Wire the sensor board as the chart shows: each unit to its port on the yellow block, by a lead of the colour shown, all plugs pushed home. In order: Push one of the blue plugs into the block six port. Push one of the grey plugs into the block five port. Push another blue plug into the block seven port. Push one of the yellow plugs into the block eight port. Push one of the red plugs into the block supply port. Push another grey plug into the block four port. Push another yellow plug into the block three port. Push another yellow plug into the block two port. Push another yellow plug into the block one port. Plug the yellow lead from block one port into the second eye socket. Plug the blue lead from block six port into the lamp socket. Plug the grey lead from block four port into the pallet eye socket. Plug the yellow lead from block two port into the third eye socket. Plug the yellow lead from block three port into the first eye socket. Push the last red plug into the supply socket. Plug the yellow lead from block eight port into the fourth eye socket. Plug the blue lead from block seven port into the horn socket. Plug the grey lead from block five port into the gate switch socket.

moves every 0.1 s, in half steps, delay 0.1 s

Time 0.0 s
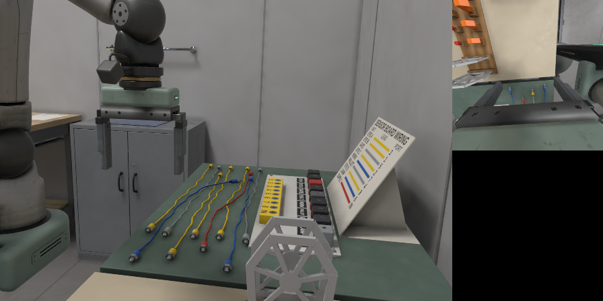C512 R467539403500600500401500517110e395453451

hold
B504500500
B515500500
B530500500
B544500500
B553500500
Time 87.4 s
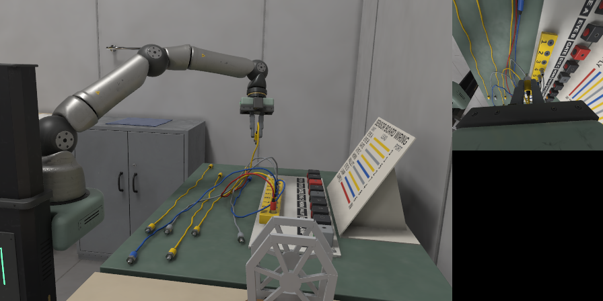C512 R532559571502588453600501505014e445498567

R566572457467494499500
R559574462473496498500
R544570470481496496500
R530564479487496497500
R513550487492498500500
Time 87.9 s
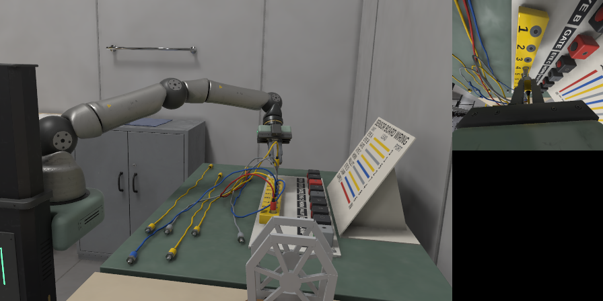C512 R544578562505577436600501509014e457522567

R500538492
R495522497
R494510501
hold
hold
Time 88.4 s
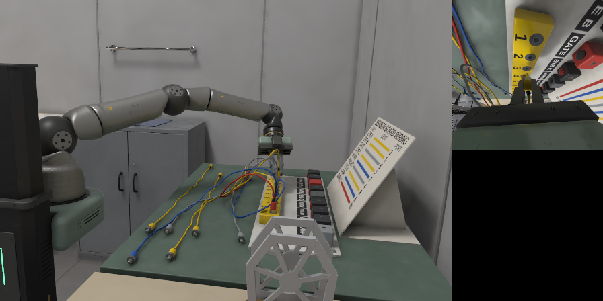C512 R544582562505576436600501509014e457524568

R500500498
hold
hold
hold
R500508500500500498500
R500516500
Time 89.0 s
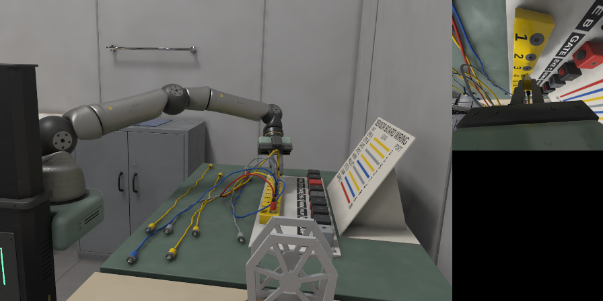C512 R544584562505576436600500509014e457524568

R500520500
R500520500
R498524498
R496526499498500502500
R493528497499500506500
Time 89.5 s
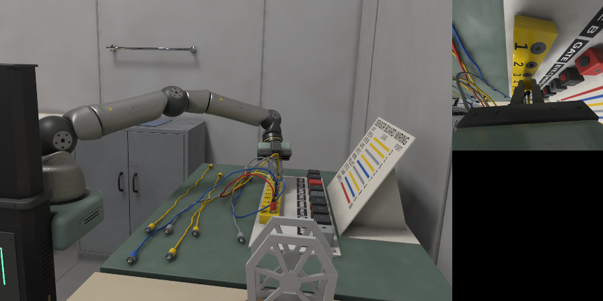C512 R544588562506575435600500509014e457526569

R491528498
R491522496501502506500
R491518498
R496508499502502502500
R502498498504502499500
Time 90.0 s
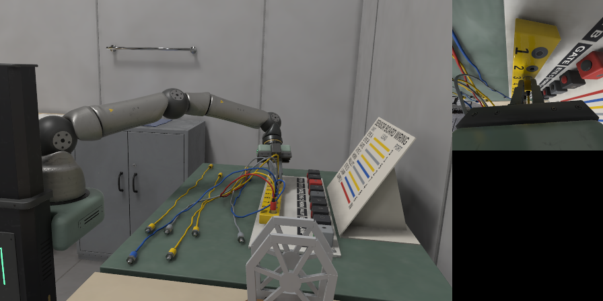C512 R544589562506576435600500509014e457527569

R502496500504502499500
R502496500
R502496500500500498500
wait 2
R500498500
R500500500500500500510
hold
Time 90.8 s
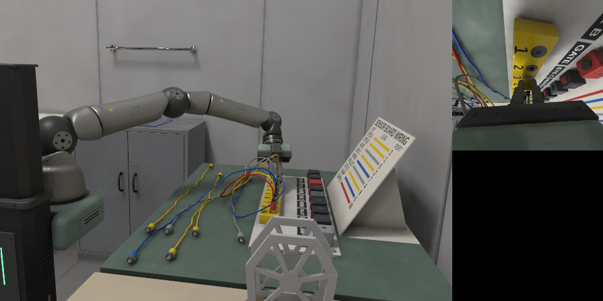C512 R544589562505577436600500508022e457526569

R500502500
hold
hold
hold
R498490509502500500500
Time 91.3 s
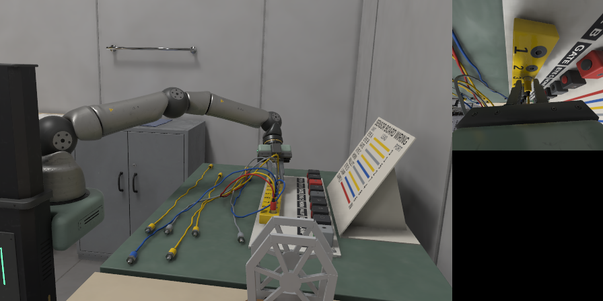C512 R544589562505577436600501508024e457526569

R498480517504500499500
R492466526510500500500
R487456534517502502500
R478446540523504503500
R472444541527506502500
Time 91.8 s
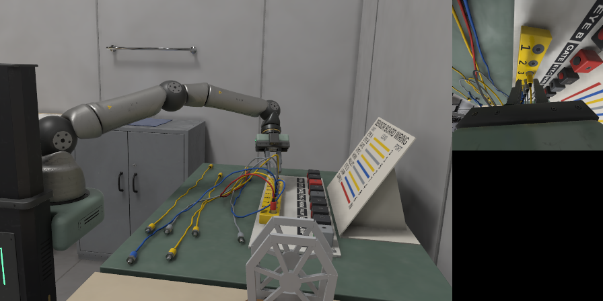C512 R540577570503585448600500506024e455518568

R466448538531506501500
R461458535535506500500e460422497
R455472537535506502500e456426494
R449486540535506502500
R448502540535508500500
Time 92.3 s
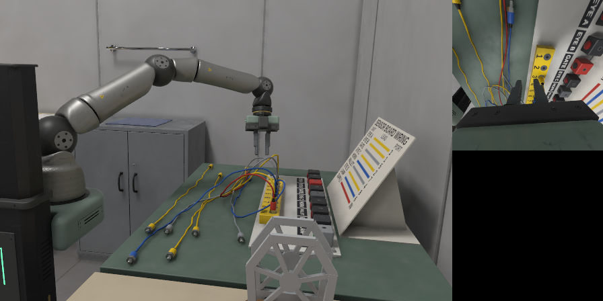C512 R529569580500597475600500501024e444497566

R446512543534508498500
R444516543535506500500
R444516541535506500500
R444516541534508498500
R444516543534506498500
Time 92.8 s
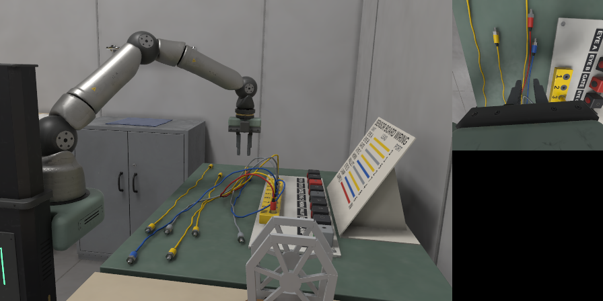C512 R512574593501599512600500494024e433482561

R448520542534506498500
R450524542536508496500
R454530543536506496500
R458532542534506497500
R466534538530506497500
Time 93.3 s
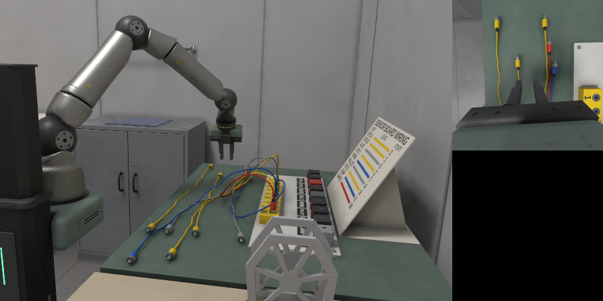C512 R500581604505591540599500488024e430474553

R471528533526504496500
R480522523520502498500
R489514513512502499500
R495506507
R498502502502500500500
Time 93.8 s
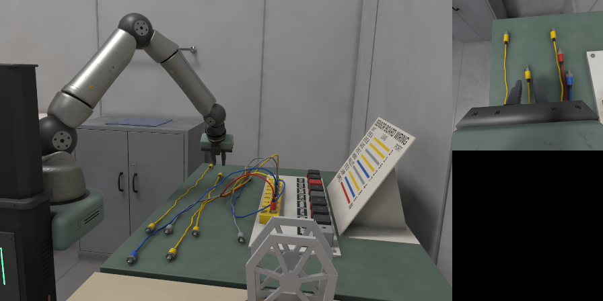C512 R495586609508584553599500485024e433473549

hold
hold
hold
R501506506506500499500
R501512512514500499500
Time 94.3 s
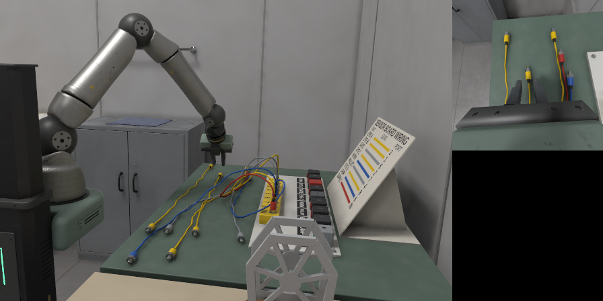C512 R495587610509582557599500485024e434474548

R503520516520500498500
R504524520526500496500
R505526521528500496500
R504526520526500496500
R503526516520500498500
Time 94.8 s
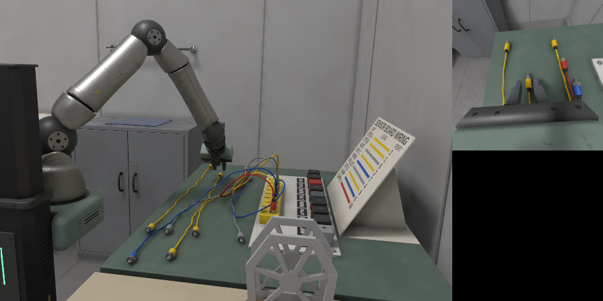C512 R496593615511568572599500485024e445480544

R503526512512500497500
R502520508
R501514504
R500506502
hold
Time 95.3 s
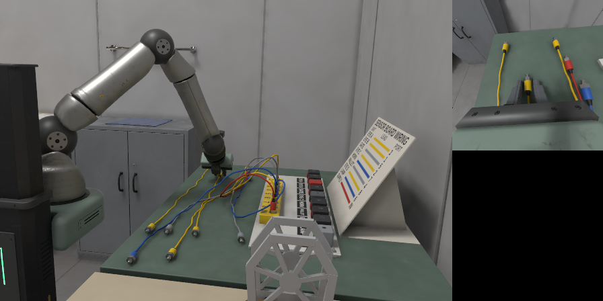C512 R497598617511564576599500485024e449484545

hold
R500500500500500500476
hold
hold
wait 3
R500490500498500500500
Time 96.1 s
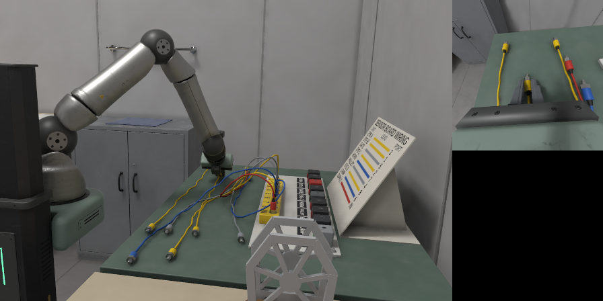C512 R497598617511564576599500485014e449484545

R502476498494500501500
R503458495488496503500
R504444491480494502500
R505436487472492504500
R510430481468490503500
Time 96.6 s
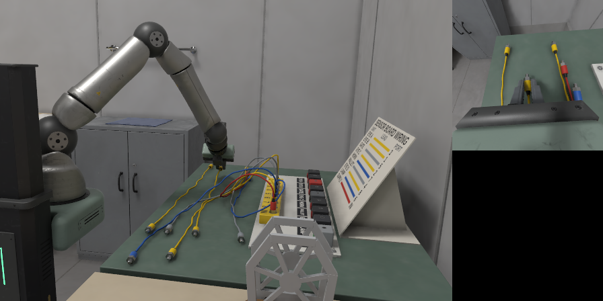C512 R497588616508573568599500489014e440476544

R513428477464490504500
R513430475462490502500
R514436472462490502500
R517442466463490500500
R521458456461490500500
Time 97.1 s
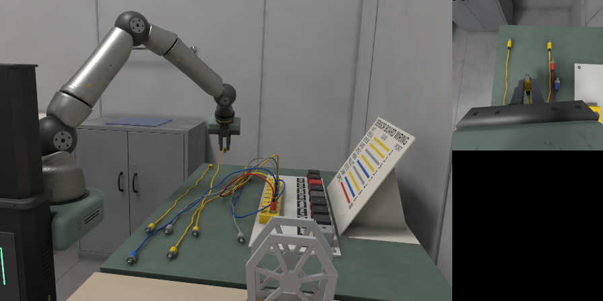C512 R502567607501593537600500499014e428472550

R525470447461490500500
R530484440461490500500
R530494434463490498500
R532498431463488498500
R534498431463488498500
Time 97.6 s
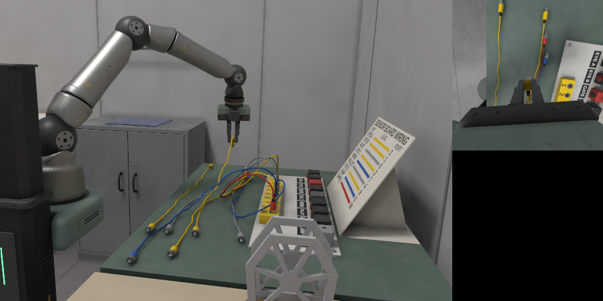C512 R509563592500600506600500508014e430476556

R537500434462490496500
R539502438462490494500
R546506449464490494500
R553514462464490494500
R562522476461488492500
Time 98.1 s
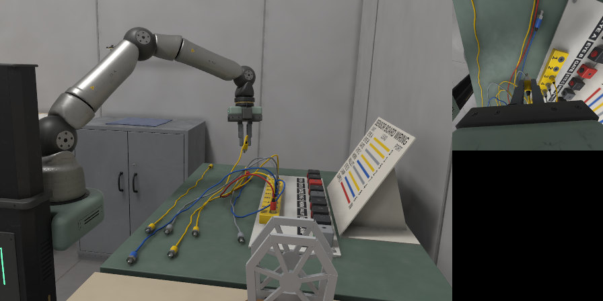C512 R522564575506594468598500518014e436486564

R567526487463488492500
R568530491465490491500
R568534491469492490500
R560542493475492491500
R548550495482494494500
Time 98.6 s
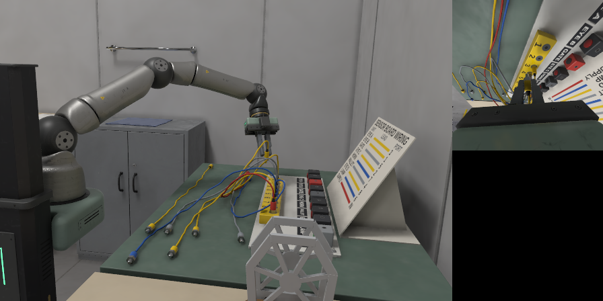C512 R540573572517580442596500527014e448510571

R532550497489496496500
R520544498
R510528498
R503516497500500500500
hold
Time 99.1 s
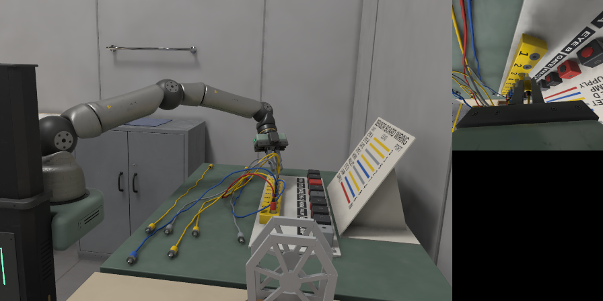C512 R545582572519576438596500529014e453521572

hold
hold
hold
hold
hold
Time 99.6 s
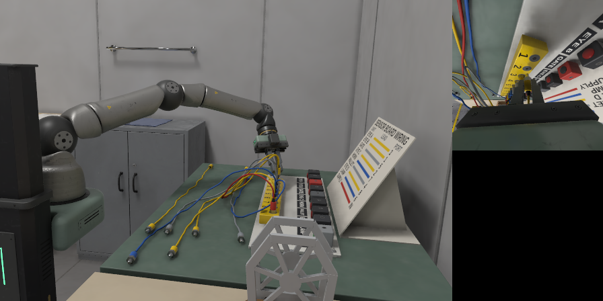C512 R545583572519576438596500529014e453521572

hold
hold
hold
hold
hold
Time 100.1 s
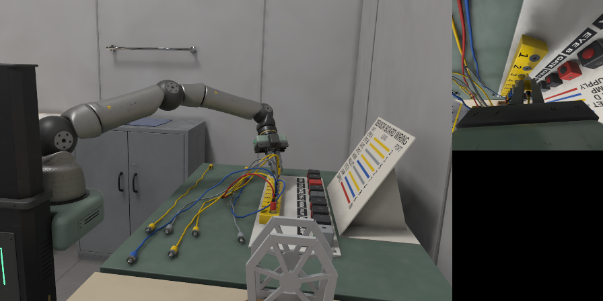C512 R545583572519576438596500529014e453521572

R500508502498500500500
R502516502
R502520500498500500500
R500520500
R498522500500500502500
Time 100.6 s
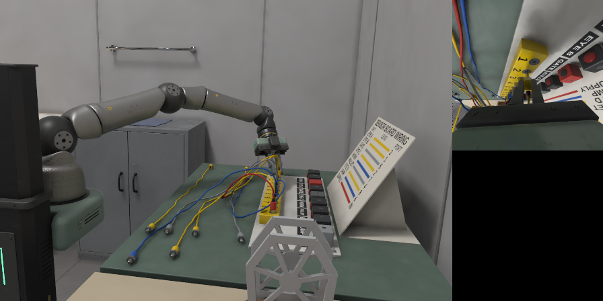C512 R545586572519575437596500529014e454524572

R496526499
R493530497499500504500
R491530498499500506500
R491526498
R491518498
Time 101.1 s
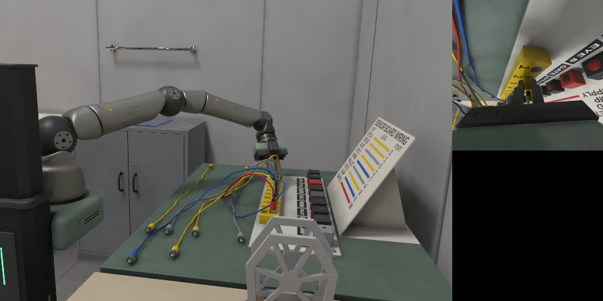C512 R545589572519575436595501530014e454526572

R498508498502502502500
R502496500504502499500
R504494501
hold
hold
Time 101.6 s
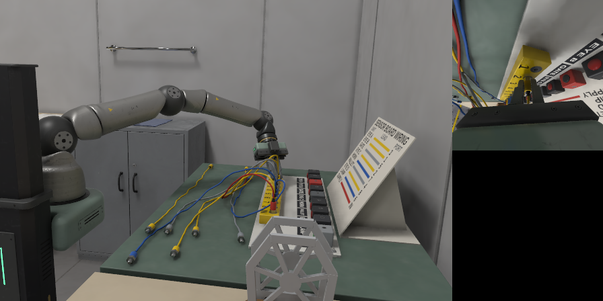C512 R545589572518576437596501529014e454525572

hold
hold
hold
hold
hold
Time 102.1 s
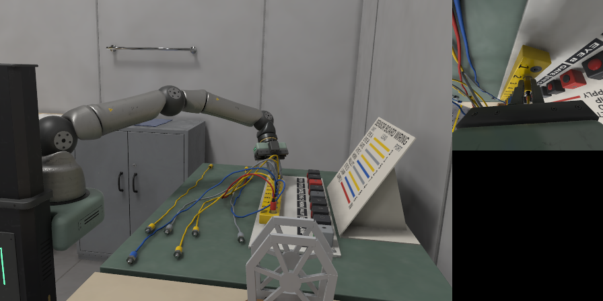C512 R545589572518576437596501529014e454525572

hold
hold
hold
hold
hold
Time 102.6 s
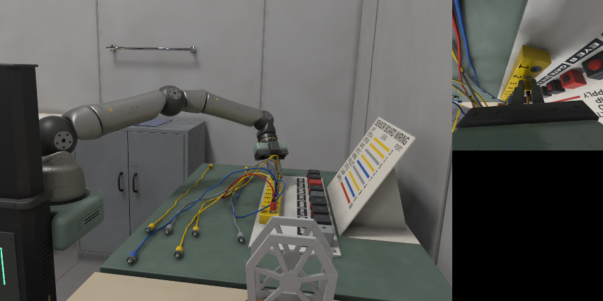C512 R545589572518576437596501529014e454525572

hold
hold
R502498502
R500500500500500500510
hold
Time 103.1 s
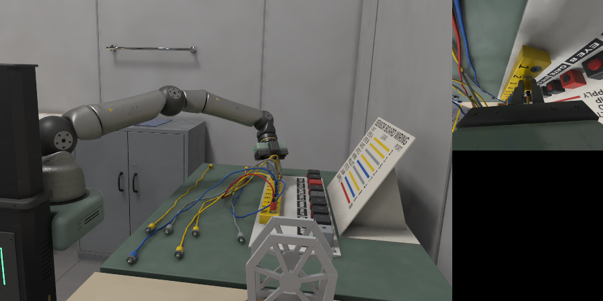C512 R545589572518576437596501529018e454525572

hold
hold
hold
hold
hold
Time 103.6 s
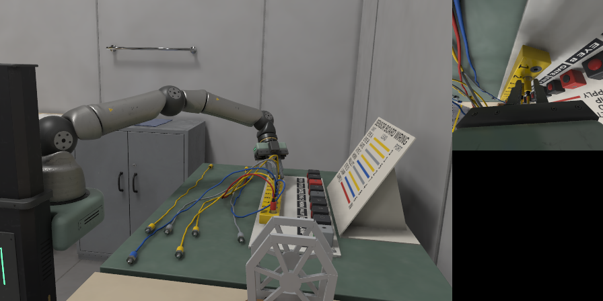C512 R545589572518576437596501529024e454525572

hold
hold
R500502500
hold
hold
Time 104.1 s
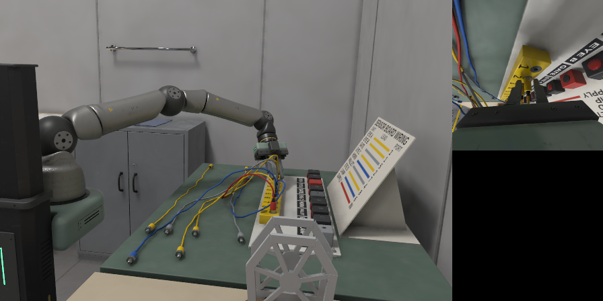C512 R545589572518576437596501529024e454525572

hold
hold
hold
hold
hold
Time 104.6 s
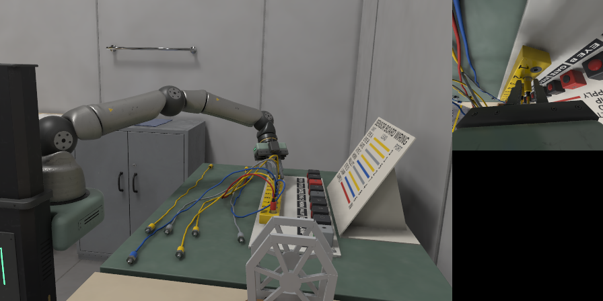C512 R545589572518576437596501529024e454525572

hold
hold
hold
hold
hold
